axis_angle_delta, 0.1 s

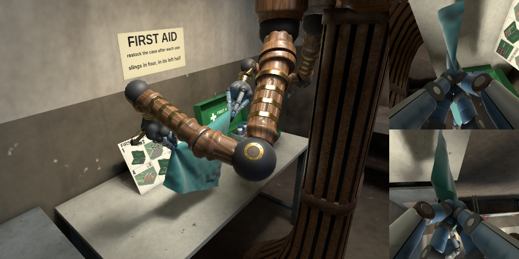R 365 27 1220, -5 71 -70, -66 51 56, 2, tips 0 -10 180, 8 3 183, -1 12 184, -11 -2 184. L 409 438 1220, 4 -50 -87, 83 50 -25, 0, tips 0 9 181, 10 0 184, 1 -10 184, -9 0 183. Base. Camera -231 1122 1678, 56 -73 -40, -81 -59 -5

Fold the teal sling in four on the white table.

right position: -0.5 0.1 -0.4; rotation: 0.08 0.90 -0.43 1.2; gripper: 0.0; thumb: 0.0 2.7 -1.8; index: -4.3 -0.3 -2.9; middle: 0.1 -4.5 -3.2; ring: 4.5 0.2 -3.1
left position: -0.5 0.1 -0.4; thumb: 0.0 -2.9 -2.0; index: -4.5 0.0 -3.1; middle: 0.0 4.5 -3.1; ring: 4.5 0.0 -3.1
base: 0.0 0.0 0.0
